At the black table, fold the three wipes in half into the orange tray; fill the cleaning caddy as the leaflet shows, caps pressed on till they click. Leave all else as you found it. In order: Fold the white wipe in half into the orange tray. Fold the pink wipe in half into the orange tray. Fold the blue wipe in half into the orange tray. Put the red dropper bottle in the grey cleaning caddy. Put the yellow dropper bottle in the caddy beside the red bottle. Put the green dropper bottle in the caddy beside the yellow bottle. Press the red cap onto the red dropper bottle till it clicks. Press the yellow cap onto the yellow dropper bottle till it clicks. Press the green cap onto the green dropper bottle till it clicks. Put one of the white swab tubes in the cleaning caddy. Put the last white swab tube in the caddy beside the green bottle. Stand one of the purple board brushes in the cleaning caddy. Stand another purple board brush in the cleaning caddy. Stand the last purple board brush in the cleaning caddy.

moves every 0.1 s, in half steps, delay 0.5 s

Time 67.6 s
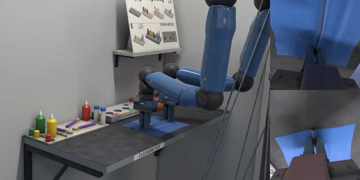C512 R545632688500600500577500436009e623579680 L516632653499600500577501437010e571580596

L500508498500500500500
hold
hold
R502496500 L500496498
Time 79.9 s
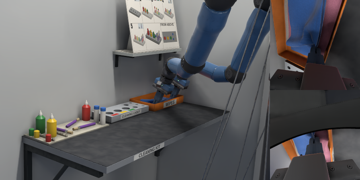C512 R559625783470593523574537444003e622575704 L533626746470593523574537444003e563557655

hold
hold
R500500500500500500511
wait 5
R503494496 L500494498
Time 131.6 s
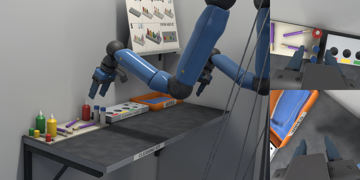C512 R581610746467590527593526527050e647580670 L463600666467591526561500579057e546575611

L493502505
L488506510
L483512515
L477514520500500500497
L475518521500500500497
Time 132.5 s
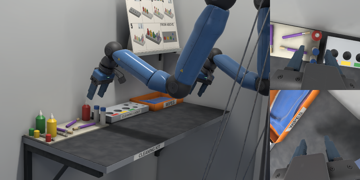C512 R582610745467591527592524530050e648580668 L459602668467591526561500579057e543573613

L485534513
L488534510
L491532506
L495526505
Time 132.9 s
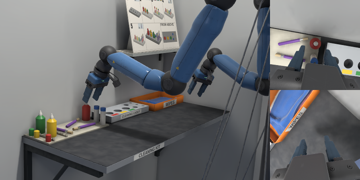C512 R582610745467591527592524530050e648580668 L454608673467591526561500579054e539571616

L498520502
L500510500
hold
hold
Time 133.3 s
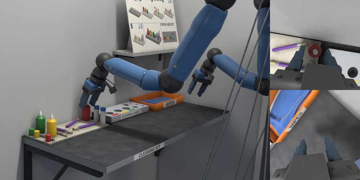C512 R582610745467591527592524530050e648580668 L451616676467591526561500579054e537570617

L500500500500500500460
L500500500500500500460
L500498500500500500460
hold
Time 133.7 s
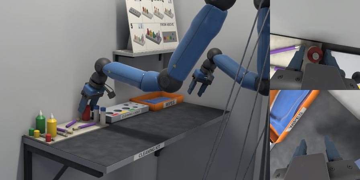C512 R582610745467591527592524530050e648580668 L450620676466590526561500579054e537570617

L500500500500500500460
L500500500500500500462
hold
hold
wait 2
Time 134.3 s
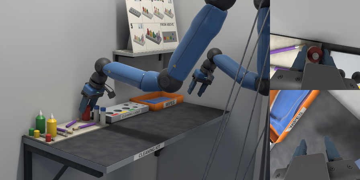C512 R582610745467591527592524530050e648580668 L450620676466591526561500579037e537570617

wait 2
L500490500
L502478500
L502464500
L505458505
L515460515
L525468526
L534478534
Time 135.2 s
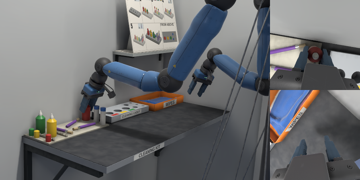C512 R582610745467591527592524530050e648580668 L450618676466591526561500579037e537570617

L540486535
L546494526
L550498515
L552500505
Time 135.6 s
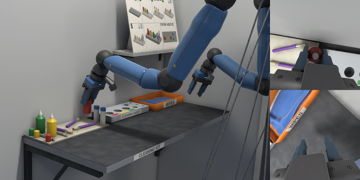C512 R582610745467591527592524530050e648580668 L453610678466590526561500579037e538570619

L551502499
L547506498
L541512498
L527518500
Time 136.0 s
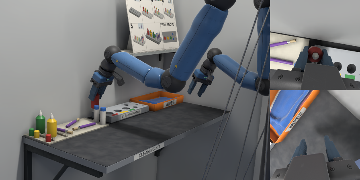C512 R582611745467591527592524530050e648580669 L462607685466591526561500579037e543572619

L512520501
L504512501
hold
hold
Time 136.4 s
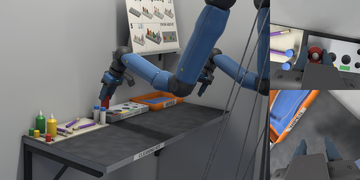C512 R582610745467591527592524530050e648580669 L473608685466590526561500579037e550575616

L500500500
L500504500
L500508500
L502510500
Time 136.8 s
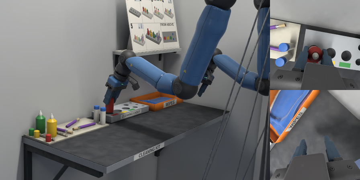C512 R582610745467591527592524530050e648580668 L475611685466591526561500579037e551576615

L502510500
L500510500
L500512500
L500510498
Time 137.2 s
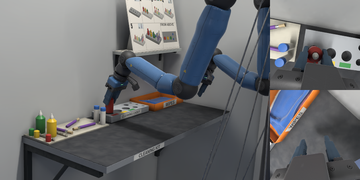C512 R582610745467591527592524530050e648580668 L475612685466591526561500579037e551576615

L500510498
L500510500
L500510500
L500510500
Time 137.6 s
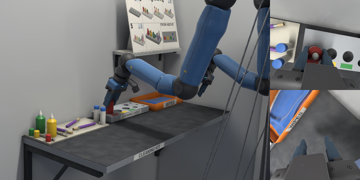C512 R582610745467591527592524530050e648580668 L476615685466591526561500579037e552576615

L500510500
L500510500
L502510500
L502510500
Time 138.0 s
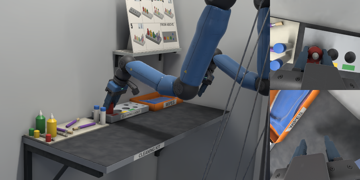C512 R582610745467591527592524530050e648580668 L476617685466591526561500579037e552576614

L500510498
L500514498
L500500500
hold
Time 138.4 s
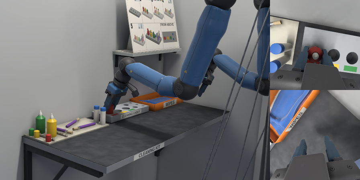C512 R582610745467591527592524530050e648580668 L476620685466591526561500579037e552576614

hold
hold
hold
hold
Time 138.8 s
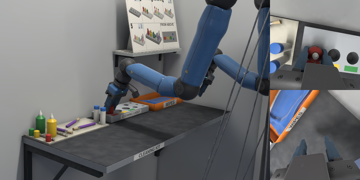C512 R582610745467591527592524530050e648580668 L476620685466590526561500579037e552576614

L500500500500500500514
hold
hold
hold
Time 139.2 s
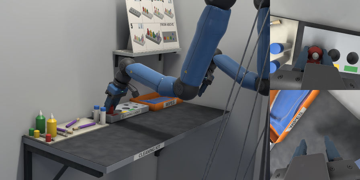C512 R582610745467591527592524530050e648580668 L476620685466590526561500579037e552576614

hold
hold
hold
hold
L500482498
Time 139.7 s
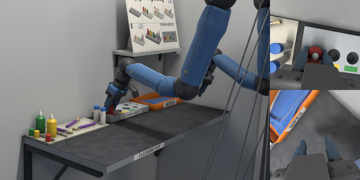C512 R582610745467591527592524530050e648580669 L476620685466591526561500579050e552576614

L503464496500500500503
L503446495
L502434488
L487440467
L467454442
L455470431500500502500
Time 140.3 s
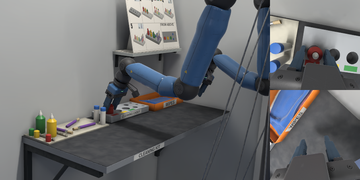C512 R582610745467591527592524530050e648580668 L476617685466590526561500579051e552576614

L452480428502500502500
L452490428
L450496428
L447496430
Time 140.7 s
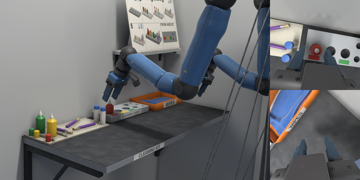C512 R582610745467591527592524530050e648580669 L474604679466590526561500579054e550576613

L447498430
L448498428500498502500
L447498430
L447498430
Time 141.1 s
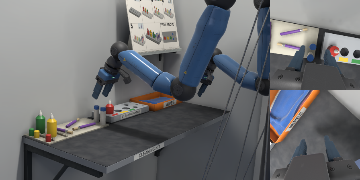C512 R582610745467591527592524530050e648580668 L463601663466590527561500579054e547576609

L447498430
L445498429
L445500431502500502500
L447502434
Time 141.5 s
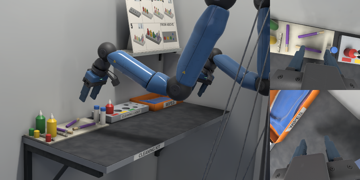C512 R582610745467591527592524530050e648580668 L451600647465590527561500579054e542575605

L447508434
L447526440
L453546451
L469562471
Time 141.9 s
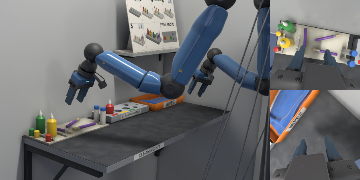C512 R582610745467591527592524530050e648580668 L439600632465589527561500579054e534572601

L486568491
L494558501
L498542502
L500522502
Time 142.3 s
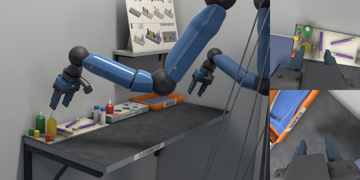C512 R582610745467591527592524530050e648580668 L427605618464589528561500579054e526568597

hold
hold
L502500500
hold
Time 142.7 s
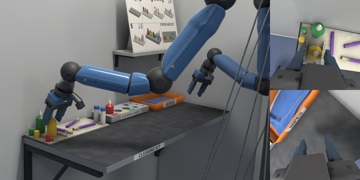C512 R582610745467591527592524530050e648580668 L423618616464589528561500579054e525567596

hold
L500498500500500500460
L500500500500500500460
L500500500500500500460
hold
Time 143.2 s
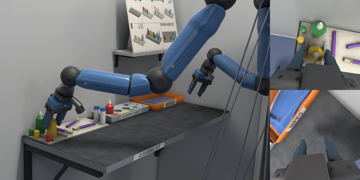C512 R582610745467591527592524530050e648580668 L424620616464589528561500579054e525567596

L500498500500500500460
L500498500500500500490
L500498500500500500490
L500500498500500500490
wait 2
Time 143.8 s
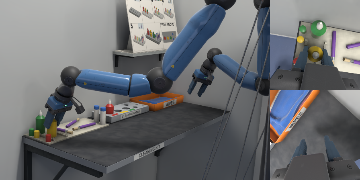C512 R582610745467591527592524530050e648580668 L424620616464589528561500579037e525567596

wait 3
L502482500
L504464501
L507448506
L514438513
L526440530
L539450549
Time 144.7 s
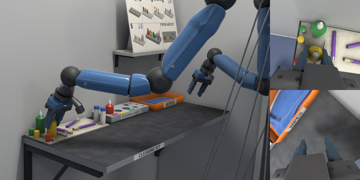C512 R582610745467591527592524530050e648580669 L424619616464589528561500579037e525567596

L547462559
L550472562
L550476562
L552480564
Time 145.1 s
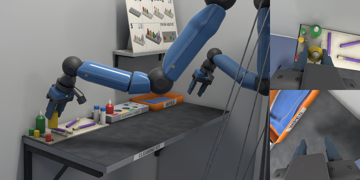C512 R582610745467591527592524530050e648580668 L426607618464589527561500579037e527568597

L552484564
L552486564
L551490566
L551492566
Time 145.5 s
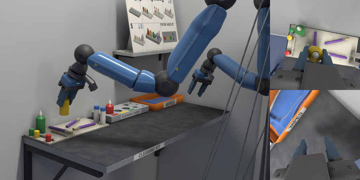C512 R582610745467591527592524530050e648580669 L437599631464589527561500579037e534572602

L551492566
L550492566
L551494568
L551494568
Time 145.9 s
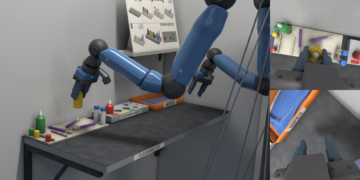C512 R582610745467591527592524530050e648580669 L448596645464589527561500579037e541574606

L549494568
L549496568
L549496570
L549498570
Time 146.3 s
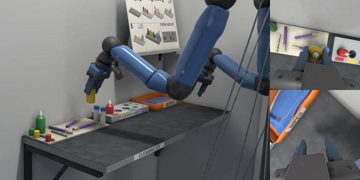C512 R582610745467591527592524530050e648580669 L460594660464589527561500580037e546575610

L547504569
L545512569
L540526564
L531540556
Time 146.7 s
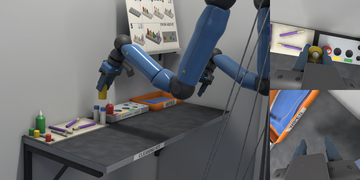C512 R582610745467591527592524530050e648580669 L471593675464589527561500579037e549575614

L519554535
L508562512
L502556500
L500542500
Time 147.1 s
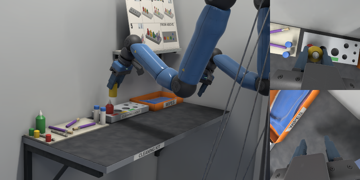C512 R582610745467591527592524530050e648580669 L481595691464589527561500579037e551574620

L500522500
hold
hold
hold
